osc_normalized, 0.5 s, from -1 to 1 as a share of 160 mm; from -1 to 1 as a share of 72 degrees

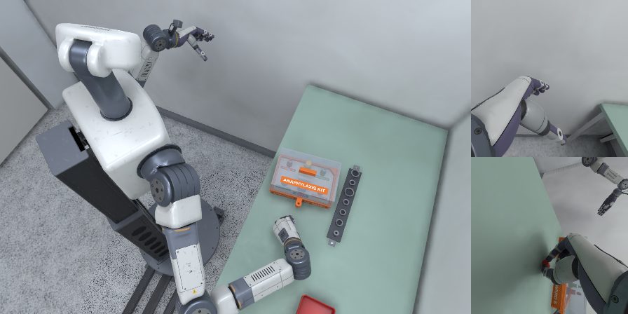R 351 -412 15, 63 11 -77, -17 98 0, 2, tips 15 36 124, 15 62 125, 7 44 74, -10 40 66, -21 39 59. L 483 306 233, 53 -52 -67, -70 -71 0, 96, tips 15 12 123, 21 -106 124, 4 -106 125, -13 -107 122, -28 -104 102. Base. Camera 32 -570 1171, 25 39 -89, 82 -57 -2

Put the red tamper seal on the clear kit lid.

[0.014, 0.008, 0.212, -0.004, 0.093, -0.115, 0.99, 0.003, 0.036, -0.008, 0.005, -0.034, -0.013, 0.000, 0.001, -0.023, 0.001, -0.001, -0.027, 0.002, 0.001, -0.023, 0.000, 0.000, 0.000, 0.000, 0.000, 0.000, -1.00, 0.000, 0.000, 0.000, 0.000, 0.000, 0.000, 0.000, 0.000, 0.000, 0.000, 0.000, 0.000, 0.000, 0.000, 0.000, 0.000, 0.000, 0.000]
